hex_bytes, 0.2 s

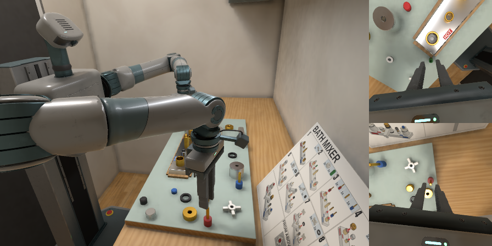R 36 441 458, 0 100 0, -49 0 -87, 26. L -20 481 1033, 0 100 0, -81 0 -58, 33. Base. Camera 556, -2 42 91, 100 5 0

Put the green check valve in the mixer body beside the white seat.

800800800800800800CB3816811894800800800BEA800800800
